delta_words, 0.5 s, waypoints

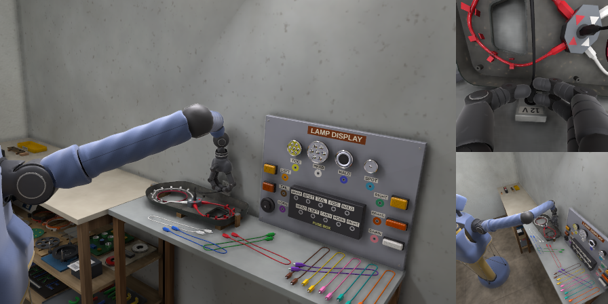R 5 734 1867, 6 99 9, -80 -1 60, 3, tips 0 -14 159, 15 11 161, -15 14 161. Base. Camera 832, 1 28 96, 100 -4 0

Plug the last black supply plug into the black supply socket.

R up 2 near 1 tipaway 0 open 36t500482500i500518499m500515499 B500500500
